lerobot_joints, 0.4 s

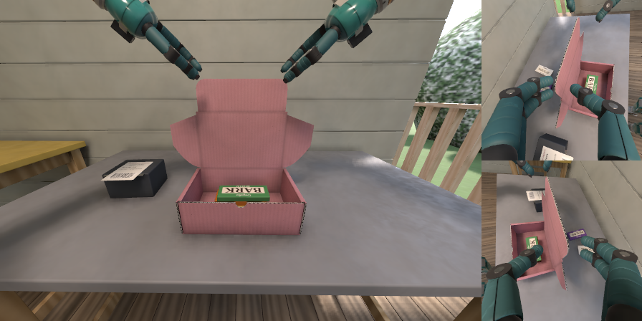R joints 71 50 -26 90 -91 76 -127, 585 -105 311, 33 67 -67, 94 -23 24, 58, tips 0 -38 145, 12 37 146, -12 37 146. L joints 71 49 -25 90 -92 77 -126, 584 103 315, 34 -66 -67, -94 -24 -24, 25, tips 0 22 145, 12 -21 146, -12 -21 146. Torso joints 476. Base. Head 0 22. Camera 201 0 266, 93 0 -37, 0 -100 0
{"right_j1.pos": 70.8, "right_j2.pos": 49.9, "right_j3.pos": -26.0, "right_j4.pos": 89.5, "right_j5.pos": -91.0, "right_j6.pos": 76.1, "right_j7.pos": -126.8, "right_grip.pos": 46, "right_thumb_x.pos": 0.0, "right_thumb_y.pos": -37.7, "right_thumb_z.pos": 145.0, "right_index_x.pos": 11.5, "right_index_y.pos": 37.1, "right_index_z.pos": 146.4, "right_middle_x.pos": -11.5, "right_middle_y.pos": 36.9, "right_middle_z.pos": 146.1, "left_j1.pos": 71.0, "left_j2.pos": 49.4, "left_j3.pos": -25.3, "left_j4.pos": 90.2, "left_j5.pos": -92.1, "left_j6.pos": 76.6, "left_j7.pos": -125.6, "left_grip.pos": 20, "left_thumb_x.pos": 0.0, "left_thumb_y.pos": 21.6, "left_thumb_z.pos": 145.1, "left_index_x.pos": 11.5, "left_index_y.pos": -21.1, "left_index_z.pos": 146.5, "left_middle_x.pos": -11.5, "left_middle_y.pos": -20.7, "left_middle_z.pos": 146.3, "t1.pos": 475.6, "forward.pos": 0.0, "left.pos": 0.0, "turn_left.pos": 0.0, "pan.pos": 0.0, "tilt.pos": 22.0}

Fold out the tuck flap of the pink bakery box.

{"right_j1.pos": 71.6, "right_j2.pos": 47.8, "right_j3.pos": -27.4, "right_j4.pos": 87.4, "right_j5.pos": -92.2, "right_j6.pos": 75.2, "right_j7.pos": -127.3, "right_grip.pos": 32, "right_thumb_x.pos": 0.0, "right_thumb_y.pos": -27.7, "right_thumb_z.pos": 145.0, "right_index_x.pos": 11.5, "right_index_y.pos": 27.1, "right_index_z.pos": 146.3, "right_middle_x.pos": -11.5, "right_middle_y.pos": 26.9, "right_middle_z.pos": 146.1, "left_j1.pos": 71.5, "left_j2.pos": 47.5, "left_j3.pos": -26.8, "left_j4.pos": 88.2, "left_j5.pos": -93.4, "left_j6.pos": 75.5, "left_j7.pos": -126.1, "left_grip.pos": 17, "left_thumb_x.pos": 0.0, "left_thumb_y.pos": 18.1, "left_thumb_z.pos": 144.1, "left_index_x.pos": 11.5, "left_index_y.pos": -18.1, "left_index_z.pos": 146.0, "left_middle_x.pos": -11.5, "left_middle_y.pos": -17.7, "left_middle_z.pos": 145.9, "t1.pos": 475.5, "forward.pos": -0.1, "left.pos": 0.1, "turn_left.pos": 0.0, "pan.pos": 0.0, "tilt.pos": 22.0}
